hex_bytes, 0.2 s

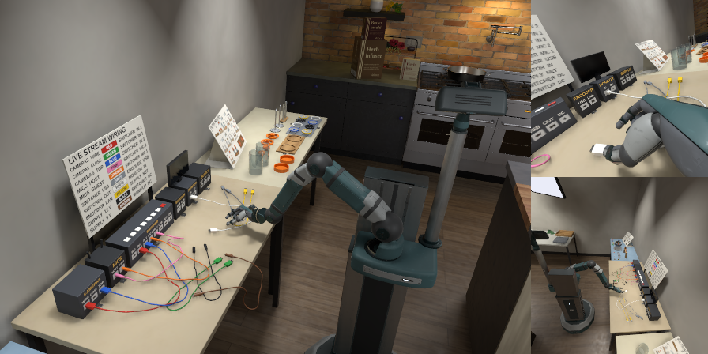R -135 1128 1654, -86 48 -14, -16 0 99, 21, tips 15 22 124, 15 73 125, 6 43 74. Base. Camera 2043, 2 48 88, 100 -3 0

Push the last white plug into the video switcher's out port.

7A18328297F07FE803C6B800800800800800800800800800800800800
